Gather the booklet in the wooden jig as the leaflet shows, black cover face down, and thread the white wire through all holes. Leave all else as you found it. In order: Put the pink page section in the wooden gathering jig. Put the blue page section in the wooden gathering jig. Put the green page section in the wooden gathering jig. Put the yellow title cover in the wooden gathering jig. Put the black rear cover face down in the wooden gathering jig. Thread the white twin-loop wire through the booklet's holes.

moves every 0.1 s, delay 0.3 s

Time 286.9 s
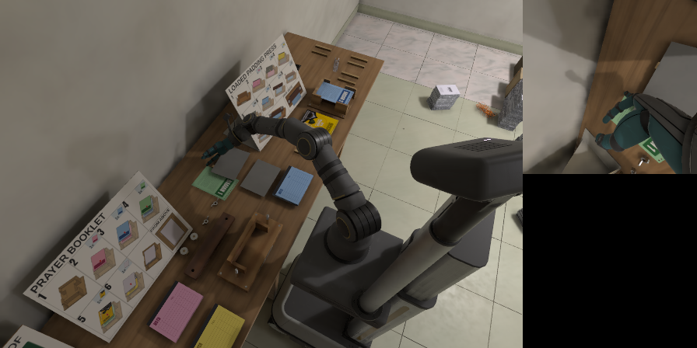C555 R446750442421491439477596515058t513524604i518555605m512632581e539697413

R513505522m492504492
R504506509m494499500
R488503476m504502499
R494502487m512503498
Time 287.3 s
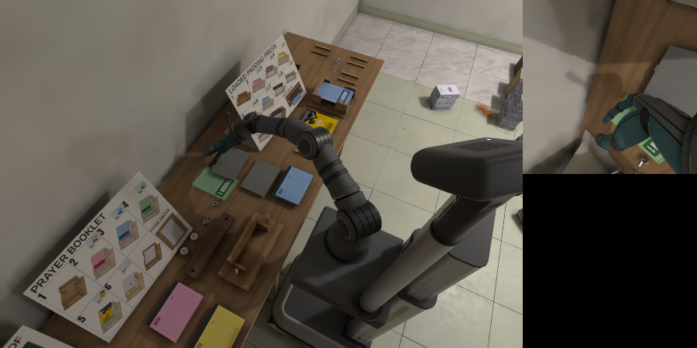C555 R447750443421491439477596516058t513524604i518555605m502632581e539697413

R513503522m515500501
R503504509m511496504
R487501476m506498502
R493499487m496500501
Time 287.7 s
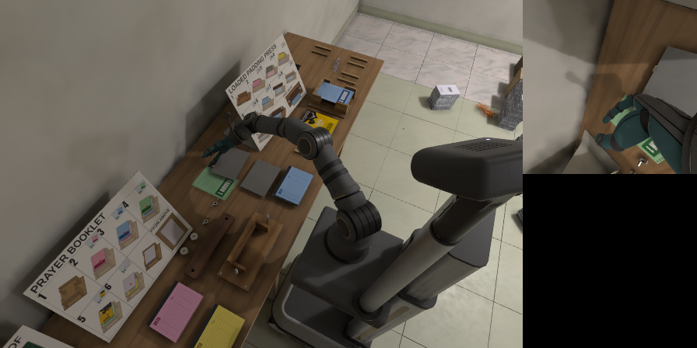C555 R447750443421492439478596515057t513524604i518555605m504631582e539697413

R514500524m491501500
R508501514m492501499
R488500476m495501499
R493499487m494506492
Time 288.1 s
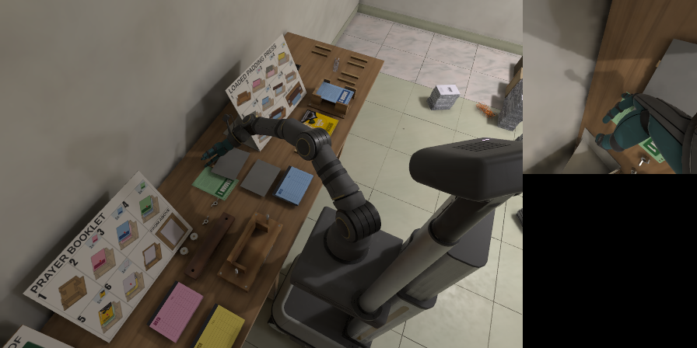C555 R446751441422490439477596514055t513524604i518555605m512628587e539698413

R513499524m494506492
R508501514m495505492
R488502476m498505492
R494502487m501505492
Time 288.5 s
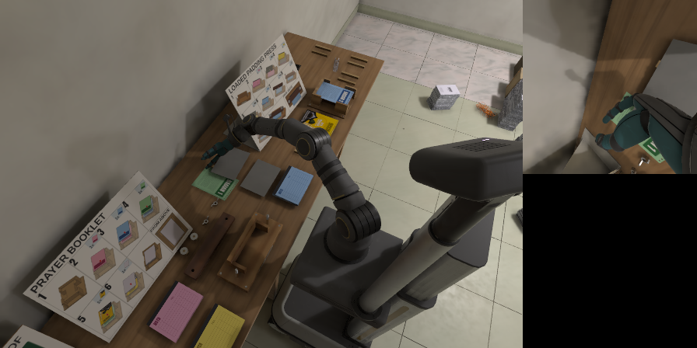C555 R446751442422490439477596514056t513523604i518555605m504628587e539698413

R513502523m502506492
R504504510m498505492
R488502476m499505492
R494502488m498505492
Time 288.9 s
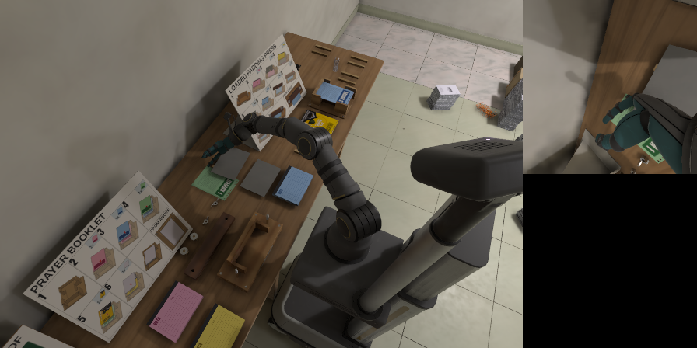C555 R447750443421491439478596515057t513523604i518555605m505631583e539697413

R512503523m493505492
R505504511m488505492
R488503476m490505492
R495503487m492505492
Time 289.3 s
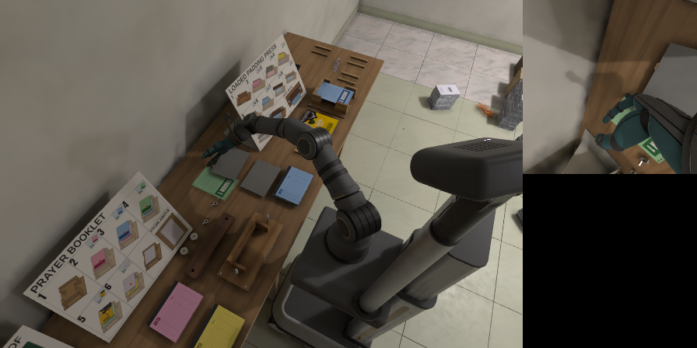C555 R447750442421491439477596515057t513524604i518555605m509632582e539697413

R513504522m493505492
R506504512m495505492
R488503477m503505492
R494503488m509505492
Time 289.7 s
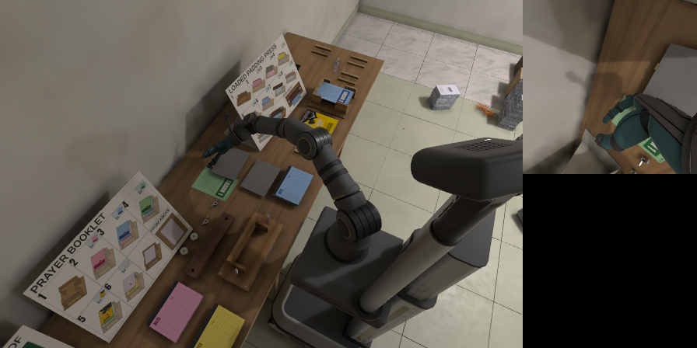C555 R446750442421491439477596515057t513524604i518555605m502631584e539697413

R512503523m510504492
R507502513m509503495
R488502476m505502498
R494501487m497496506
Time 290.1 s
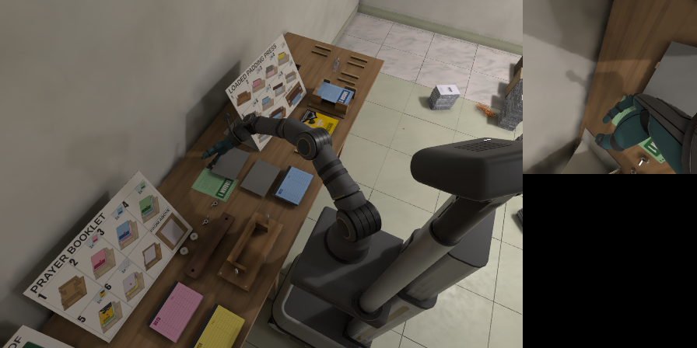C555 R446751442422491439477596514056t513524604i518555605m503629584e539697413

R513501524m487495508
R508500514m485494507
R487500474m494500501
R489499478m501503497
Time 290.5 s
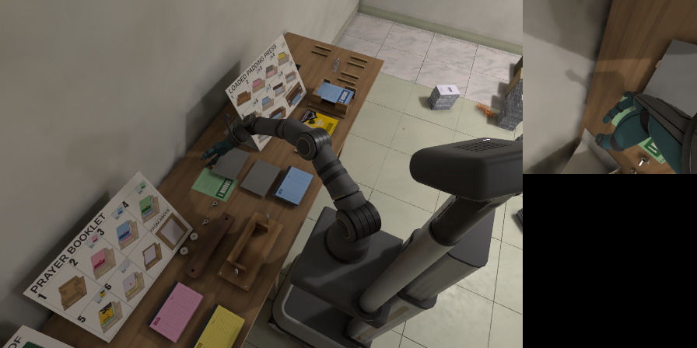C555 R446751442422490439477596514056t513524604i518555605m511629584e539698413

R509500515m506505495
R518500532m506504494
Rm506505492
Rm504505492
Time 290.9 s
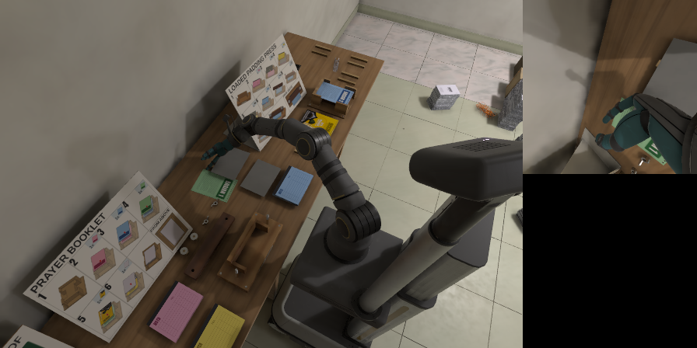C555 R445751441422490439477596514055t513524604i518555605m500627588e539697413

R500501501m501506492
Rm497506492
Rm493505492
R500500500t500499500m494486511
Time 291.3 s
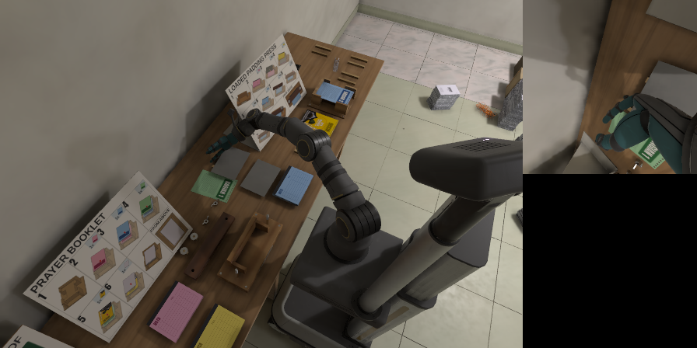C555 R450751449421490439477596514056t513523604i518555605m507628586e540701415

R499492497t500500501m497452520
R497480492t500500501m500451518
R499469483t500501500
R503465475501498499500m500488500
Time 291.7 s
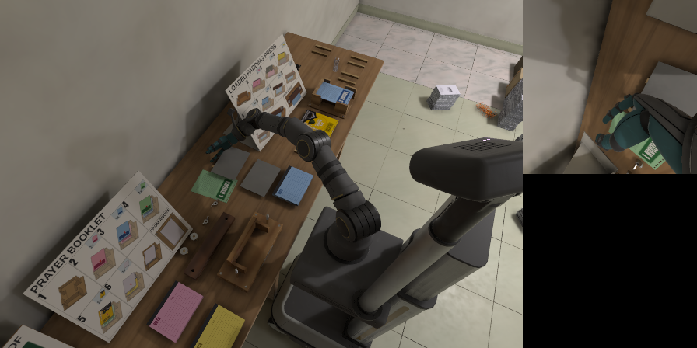C555 R450751449421490439477596514056t513523604i518555605m506629586e540702415

R512474476503487496500m500490500
R519487480505474492500m500488500
R524497477509462489500m500488500
R526501469512454488500t500499500m500488500
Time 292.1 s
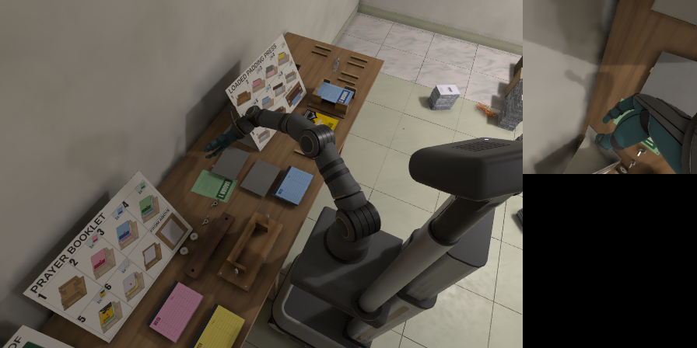C555 R450742444422491439478596514031t513524605i518555605m503579605e542692412

R526503460515450490500m500488500
R525505456516449491500t500502500i500498500m500501500
R522505458517449494500t501507499i500496499m500502500
R518505464518450497500t500499500i500501500m500496500
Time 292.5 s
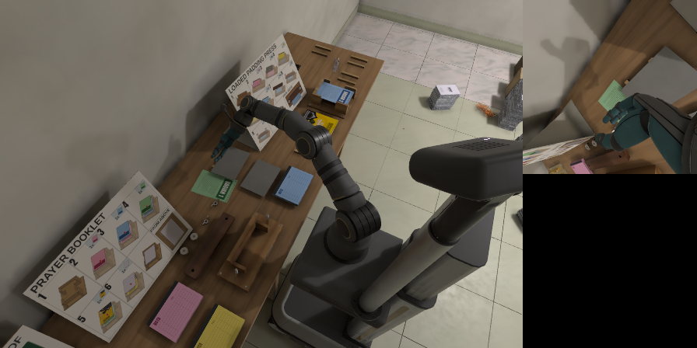C555 R459739434453506412483597516023t513524605i518555605m503564605e537694411

R512505473518449501500t500501499i500499499m500495499
R507505480518449504500t500496500i500502500m500494500
R499506486517449506500
R493505491516450509500i500502501
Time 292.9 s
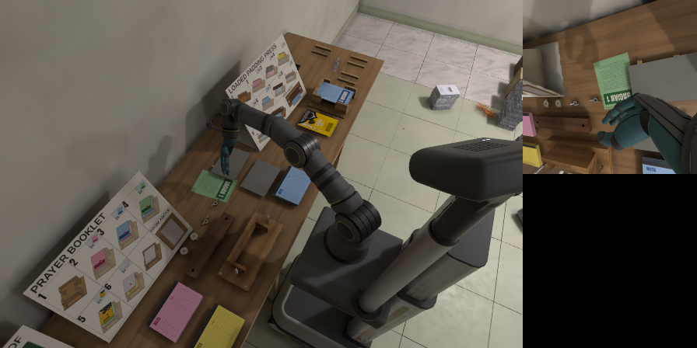C555 R468741420507526404479595524018t513527604i518552605m503562605e529694404

R485505495514451512500
R480505498512451514500
R475506499509450516500
R471506500506450517500
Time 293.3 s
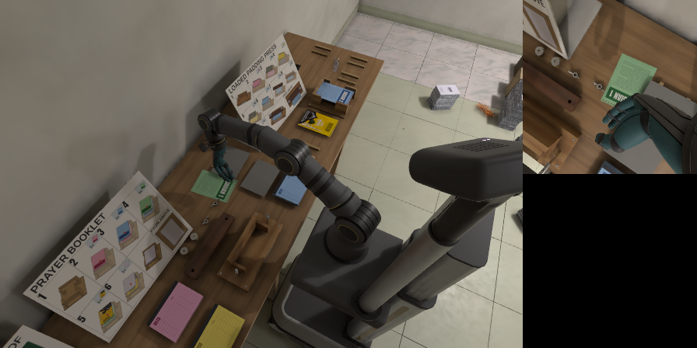C555 R471745413563550441454586523019t513524604i518555605m503555605e522693396

R469506500503451518500
R468506499500451519500
R471506497497451519500
R474506496494451518500
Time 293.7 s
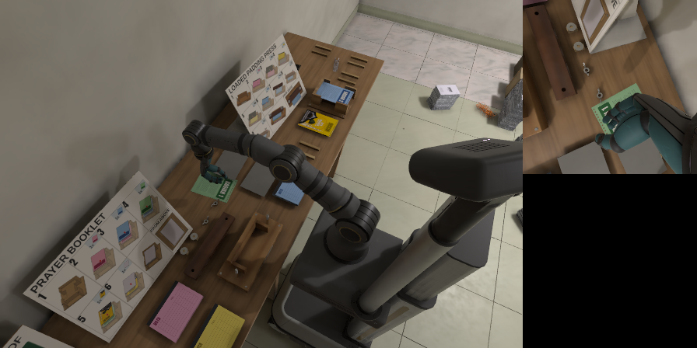C555 R464747414574566487433574500020t513523604i518555606m503555605e518691389

R480506494491451516500
R485506494490453514500
R492504495492468510500
hold
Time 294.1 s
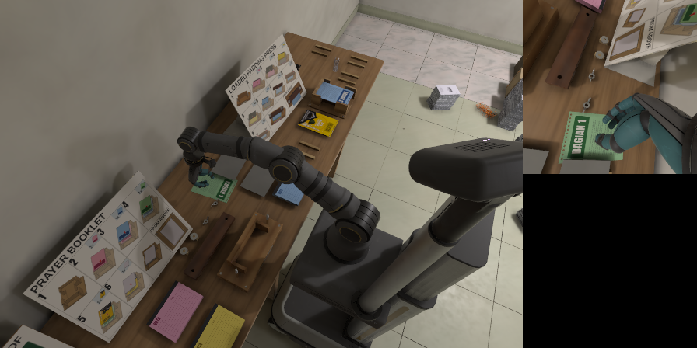C555 R451750414546584530434555448020t513523604i518555606m503555605e518691389

hold
R501499500500500500500
hold
hold
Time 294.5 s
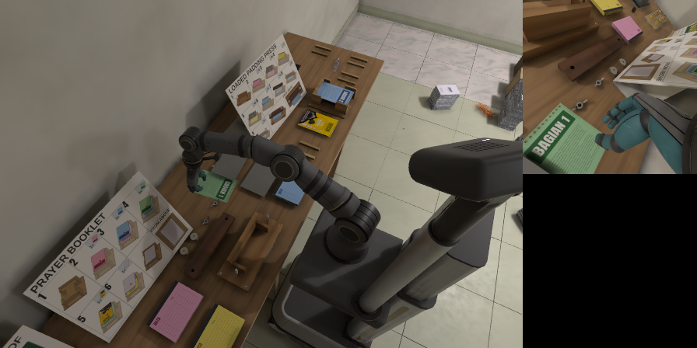C555 R446752413519591536457541419020t513523604i518555606m503555605e519693392

hold
R500500500
R501510500500498500500
R503527499500495500500e502506507
R505540500500494500500
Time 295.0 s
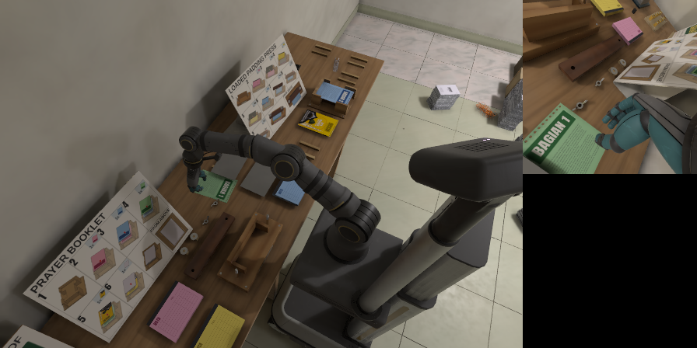C555 R446752413519591536457541419020t513523604i518555606m503555605e519692392

R505543500500494500500
R504534502500495500500
R504522505500498500500
R503511508500501500500
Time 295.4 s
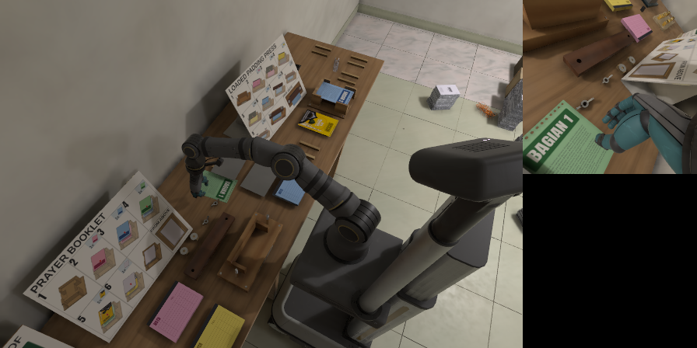C555 R447760412518591537461541417020t513523604i518555606m503555605e519694394

R503504510500503500500
R501501511500505500500
R499500512500506500500
R498500509500506500500
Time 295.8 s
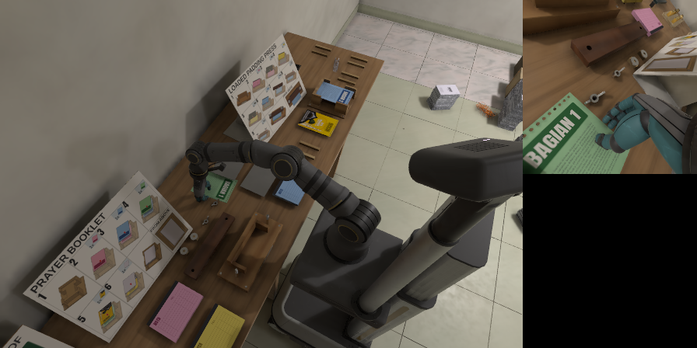C555 R448770414517591537464541416020t513523604i518555606m503555605e519698395

hold
hold
Rm500501500
hold
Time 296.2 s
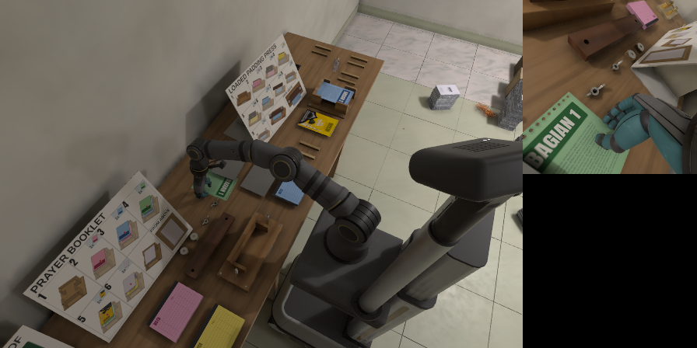C555 R448770418519591536458541419019t513523604i518555606m503554605e518700396

hold
R499501500m500501501
R498501499
R497501497
R496500497m500502501
R495500498
R495500499m500503501
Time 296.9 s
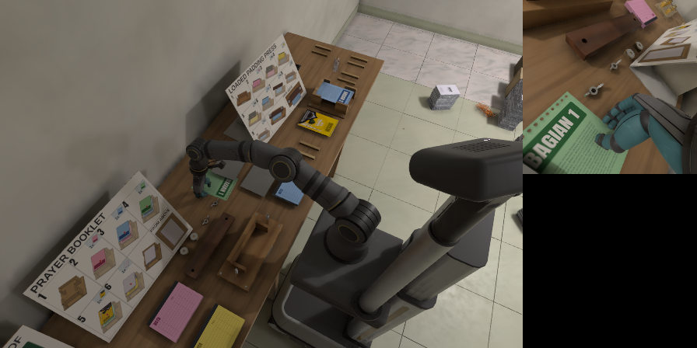C555 R448770418519591536458541419019t513523604i518555605m504554605e518701396

Rm500501500
hold
hold
R499500501500507500500m500500499
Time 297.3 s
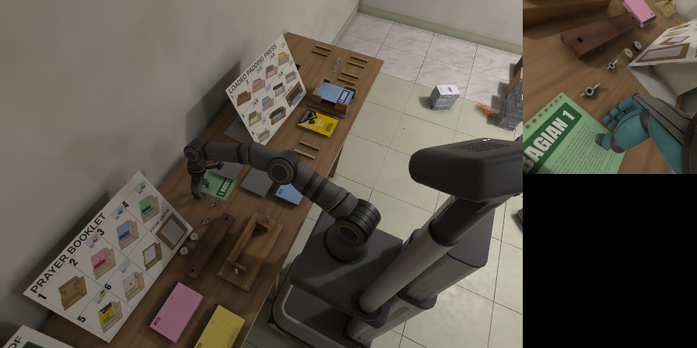C555 R446771417519591536458541419020t513523604i518555605m504556606e517703395

R499500501500513500500
R498500502500517500500m500499500
R498500503500516500500i500501500
R497499505500511501500
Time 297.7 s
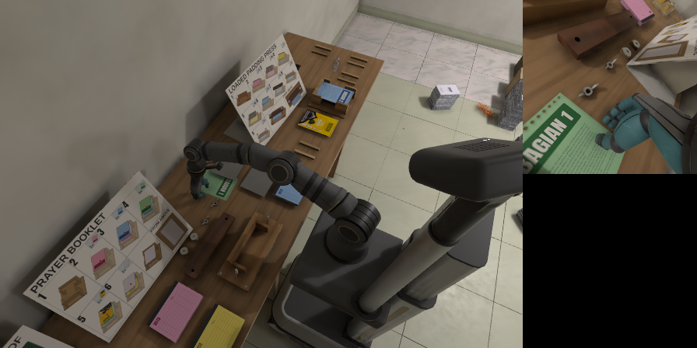C555 R445771417521591535454541421020t513523604i518555605m504556605e517703395

R496499505
R496500506
R496500506
R496500506
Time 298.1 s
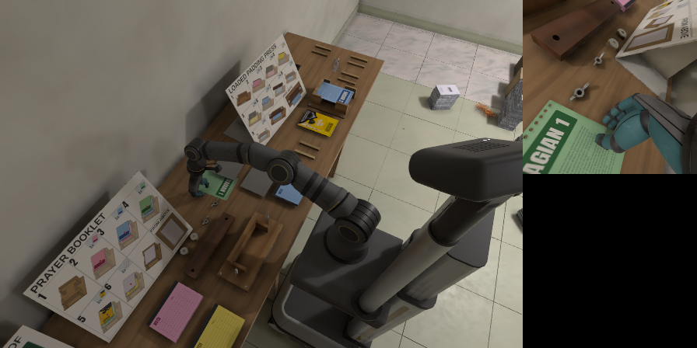C555 R445771418526591531441540431020t513523604i518555605m504555605e517702395

R497500504
hold
hold
hold
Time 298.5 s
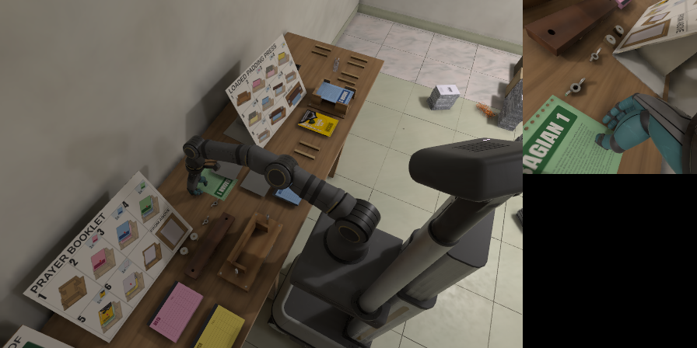C555 R443771420526592530440540431020t513523604i518555605m504555605e515707394

R502499498
R504499495
R510499493
R515500493
R514500495
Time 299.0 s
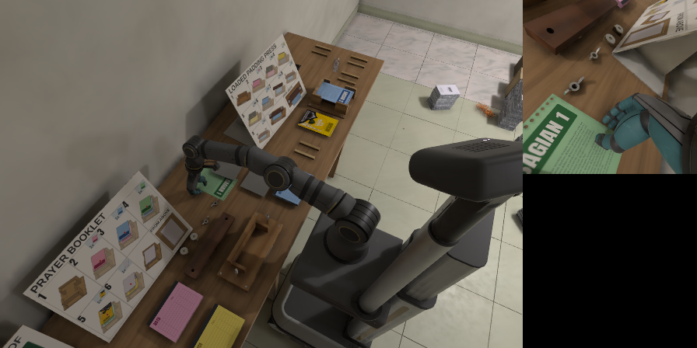C555 R443771420526592531440540431020t513523604i518555605m504555605e515708394

R510500499500501500500
R505500502
R503499504
R502498504500500498500
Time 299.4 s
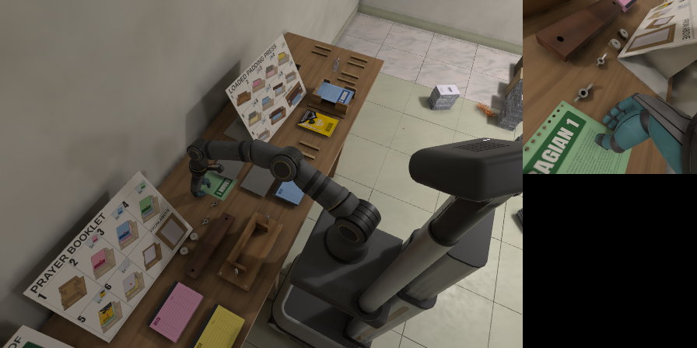C555 R446771417526591531440541431019t513523604i518555605m504555605e519698396

R502496503
R501495502501504497500m500496499
R501493501501508496500m500495498
R500492501501511495500m500494498
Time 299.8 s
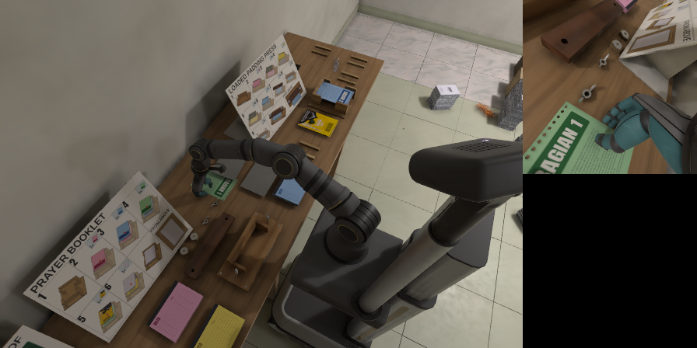C555 R448770417526591531440540431021t513523604i518555605m504558606e520697396

R500492502500511494500m500493497
R500494502500508496500m500492497
R501497502m500492498
Rm500499500
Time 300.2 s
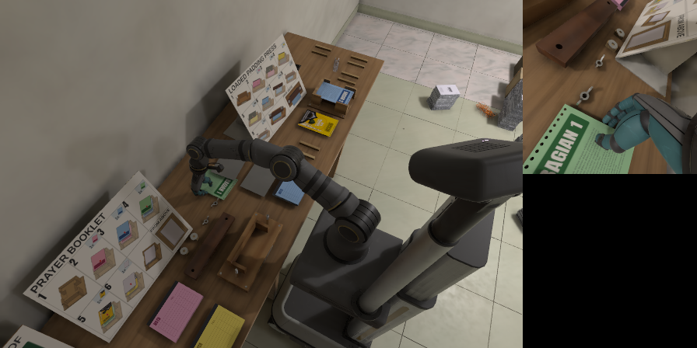C555 R448768417533590529437544436022t513523604i518555605m504559606e518698395

Rm500503501
hold
Rm500502501
R499501497500497504500
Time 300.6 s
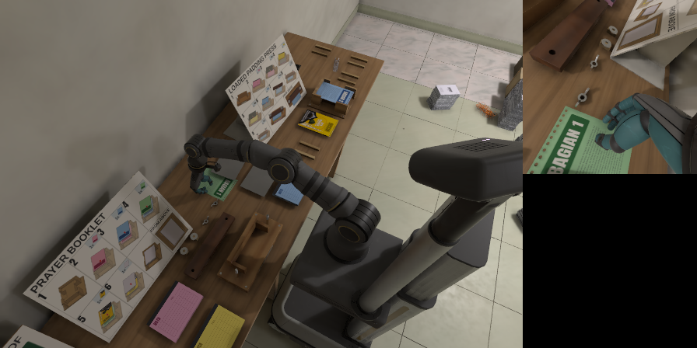C555 R449767418538589526434546441018t513523604i518555605m504552604e517699394

R497504493501493507500
R498507493500490507500
R499509496499489504500
R500509499499492502500
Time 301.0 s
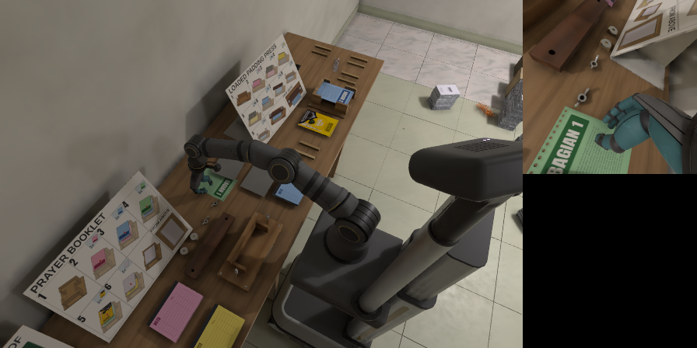C555 R448767418537589527434545440020t513523604i518555605m504555605e518699394

R500507501
R501504503
R502501504
R503501505
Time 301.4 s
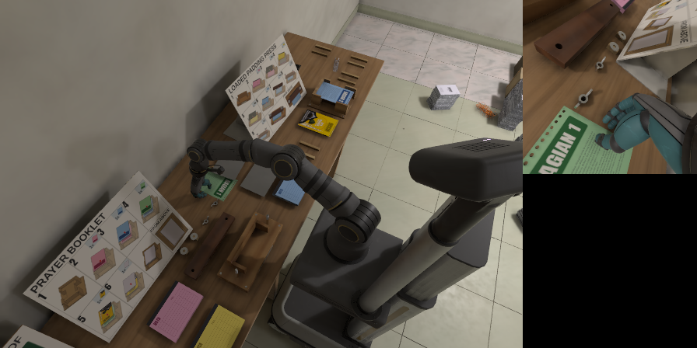C555 R447770416527591530439541432020t513523604i518555605m504555605e519697395

R503501505
R503501504
R503501504
R502500503500499499500
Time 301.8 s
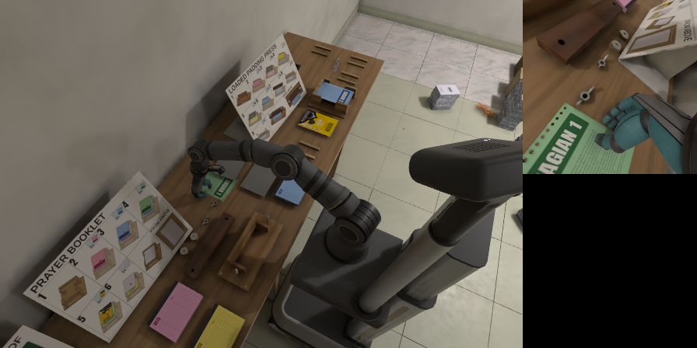C555 R448771417527591531440541432019t513523604i518555605m504555605e519697396

R502499503501500498500
R501498503501501498500
R501496502501503498500
R501495502501505497500m500496499
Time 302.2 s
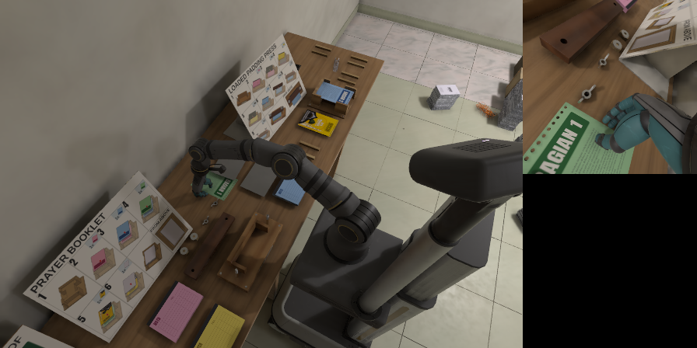C555 R448771417527591531440540431020t513523604i518555605m504557605e520697396

R500494502501507496500
R500493502500509496500m500494498
R500491502500511496500m500493498
R501493502500508497500
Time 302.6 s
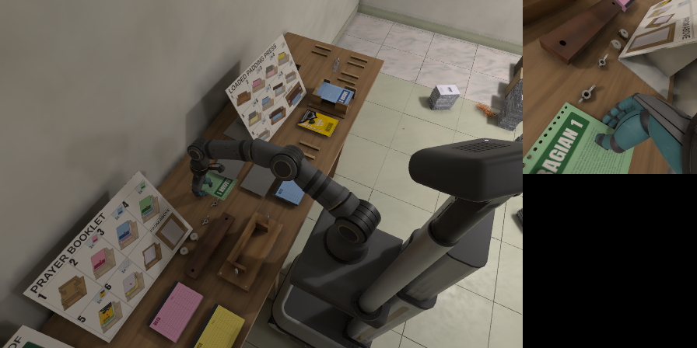C555 R448770417530590531439543433021t513523604i518555605m504559606e519698395

Rm499492498
R501499501500501499500
Rm500501500
R500500500m500503501
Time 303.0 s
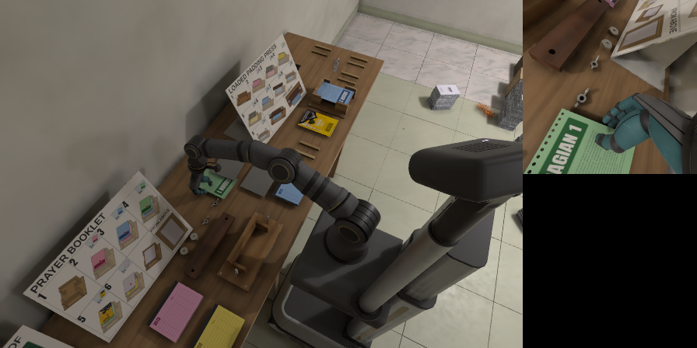C555 R448767417537589527435545440021t513523604i518555605m504558606e517699394

R500500500500500501500m500503501
R500502497498497507500
R500504494496493513500m500501500
R502507493492489515500
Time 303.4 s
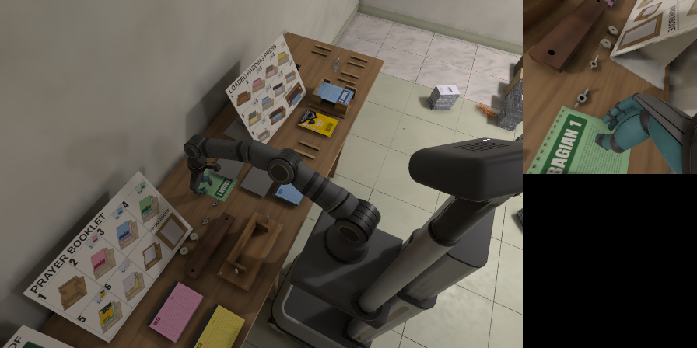C555 R448767418538589526434546441018t513523604i518555605m503552604e517700394

R502508494490488513500
R502508498490491510500
R502507501493496507500
R502504503496499504500
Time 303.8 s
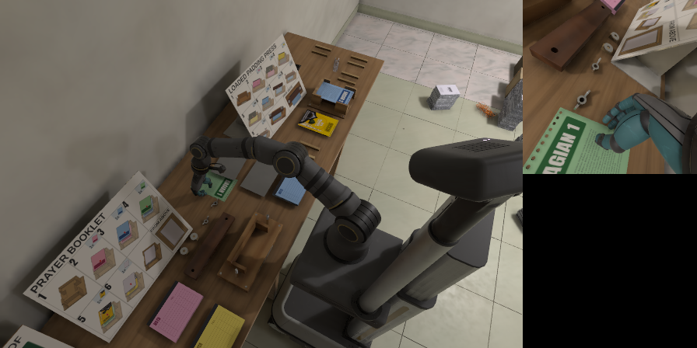C555 R448769416525594524434535434020t513523604i518555605m503555605e522694397

R502502505
R501501506
R501501507
R500501506
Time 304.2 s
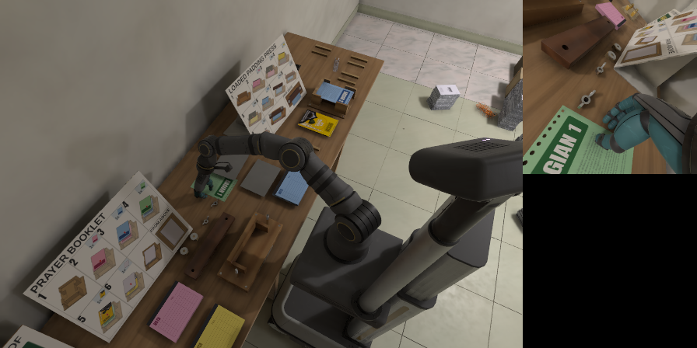C555 R448771415514598517436521426020t513523604i518555605m503555605e525695402

R500501506
hold
R501501502
hold
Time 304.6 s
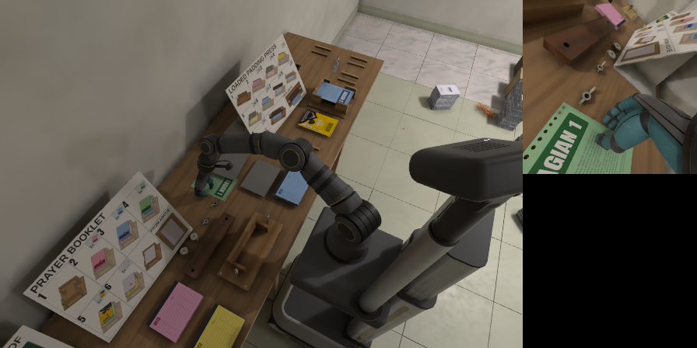C555 R448771417513598516436521426020t513523604i518555605m503555605e525697402

hold
R500500501504500496500m501499500
R499500500509500492500
R498500499512500489500
R498500499513500488500
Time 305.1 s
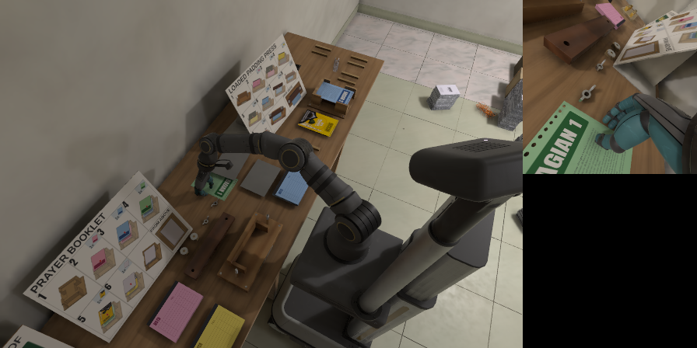C555 R448771418513598516436521426020t513523604i518555605m503556605e525697403

R498500499514500488500
R498500499513501489500
R499500500509501492500
hold
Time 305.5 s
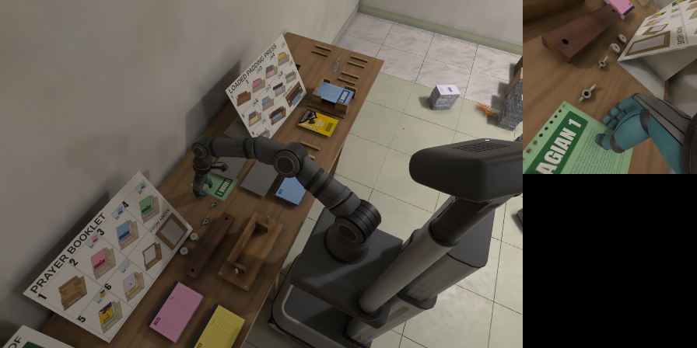C555 R448771417524593528440537429020t513523604i518555605m504556606e520698397

Rm499498499
hold
Rm499498500
R501501502501500500500
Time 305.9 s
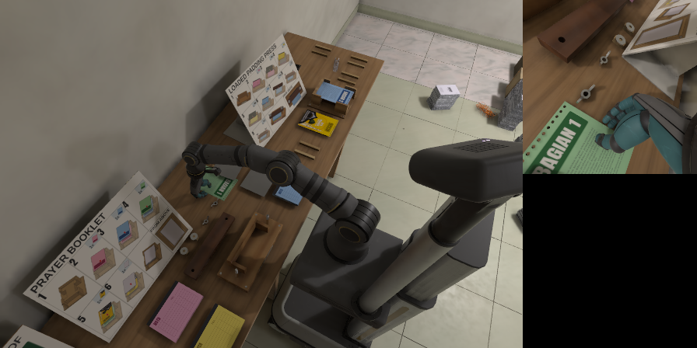C555 R447770417533586538444551435020t513523604i518555605m504556605e516700392

R501499502501500499500m499497500
R501498502502500499500
R501497502502500498500
R501495502503501498500
R501494502
